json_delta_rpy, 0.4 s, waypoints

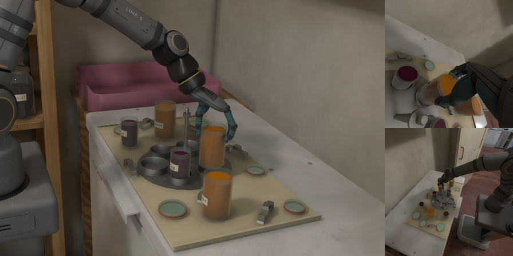R 538 -11 118, 0 0 -100, 76 -65 0, 52, tips 12 6 105, 18 72 105, 3 71 105. Base. Camera 71 -927 562, 38 84 -39, 92 -39 5

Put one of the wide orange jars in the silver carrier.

{"arm": {"position": {"x": 0.6, "y": 2.7, "z": -18.9}, "rotation": {"roll": 0.0, "pitch": 0.0, "yaw": -0.5}, "grip": 0.47, "thumb": {"thumb_x": 1.2, "thumb_y": 30.9, "thumb_z": -6.0}, "index": {"index_x": -1.1, "index_y": -20.4, "index_z": -3.0}, "middle": {"middle_x": 0.9, "middle_y": -12.5, "middle_z": -2.4}}, "base": {"forward": 0.0, "left": -0.1, "turn_left": 0.0}}
